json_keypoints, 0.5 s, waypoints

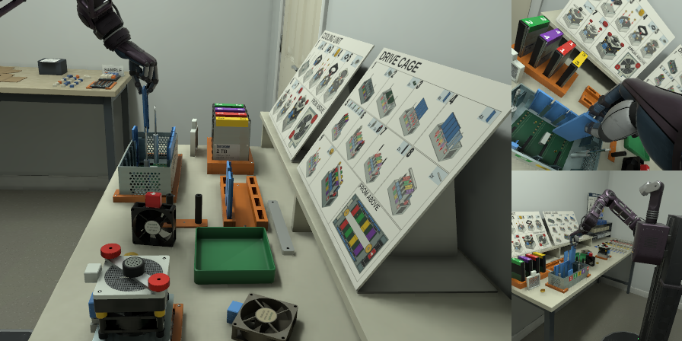R 481 15 236, 2 -1 -100, 91 -41 3, 0, tips 12 31 105, 21 43 105, 5 44 106, -8 35 48, -18 34 44. Base. Camera 244 -1042 458, 43 82 -37, 89 -44 6
{"arm": {"points": [477.9, 16.5, 355.5, 471.5, 19.5, 235.3, 489.9, 11.2, 235.8], "thumb": [12.5, 30.8, 104.5], "index": [20.9, 42.7, 105.5], "middle": [4.9, 44.3, 105.9], "ring": [-8.2, 35.4, 48.4], "little": [-18.0, 34.2, 43.9]}, "base": [0.0, 0.0, 0.000]}

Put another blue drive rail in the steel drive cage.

{"arm": {"points": [447.3, 54.2, 320.3, 441.9, 56.8, 200.0, 460.1, 48.4, 200.7], "thumb": [13.5, 39.4, 101.4], "index": [19.3, 39.0, 104.0], "middle": [4.6, 39.4, 103.6], "ring": [-8.3, 34.7, 49.1], "little": [-17.6, 33.7, 44.7]}, "base": [0.0, 0.1, 0.000]}
